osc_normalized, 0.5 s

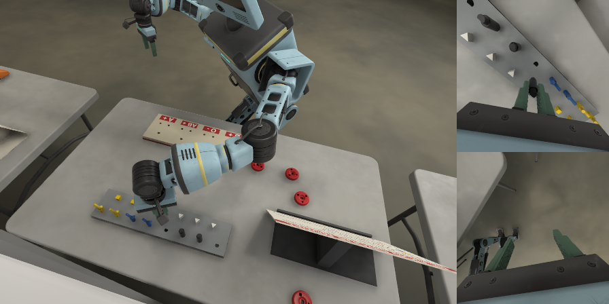R 400 -391 182, 0 0 -100, 16 -99 0, 80. L 634 436 89, 0 1 -100, 97 -24 0, 16. Base. Camera 620 775 788, -33 -52 -79, -88 48 6

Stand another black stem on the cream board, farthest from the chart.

[0.000, 0.000, 0.000, 0.000, 0.000, 0.000, -0.45, -0.216, -0.807, 0.183, 0.000, -0.002, -0.006, 0.99, 0.000, 0.000, 0.000]
